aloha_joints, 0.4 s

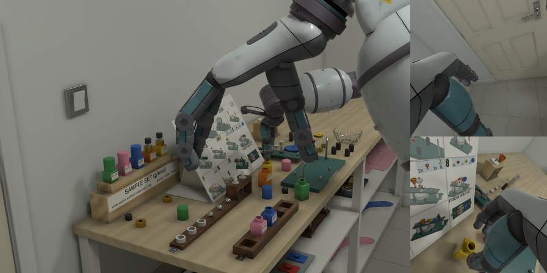R joints 103 88 -79 101 53 -96 109, 573 -747 101, 0 0 -100, -12 -99 0, 49, tips 21 23 153, 33 93 154, 9 93 155. L joints 117 55 -35 99 70 -112 29, 698 398 518, 0 0 -100, -100 0 0, 119, tips 21 14 152, 30 -130 154, 6 -130 154. Torso joints 397. Base. Camera 731 994 733, 4 -95 -31, -100 -3 -3
[2.037, 0.959, -0.611, 1.726, 1.221, -1.952, 0.510, 1.00, 0.021, 0.014, 0.152, 0.030, -0.130, 0.154, 0.006, -0.130, 0.154, 1.790, 1.541, -1.372, 1.758, 0.933, -1.683, 1.910, 0.42, 0.021, 0.023, 0.153, 0.033, 0.093, 0.154, 0.009, 0.093, 0.155, 0.397, 0.000, 0.000, 0.000]

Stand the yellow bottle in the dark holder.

[2.037, 0.959, -0.611, 1.725, 1.221, -1.952, 0.510, 1.00, 0.021, 0.014, 0.152, 0.030, -0.130, 0.154, 0.006, -0.130, 0.154, 1.757, 1.532, -1.387, 1.751, 0.923, -1.649, 1.937, 0.42, 0.021, 0.023, 0.153, 0.033, 0.093, 0.154, 0.009, 0.093, 0.154, 0.397, 0.000, 0.000, 0.000]
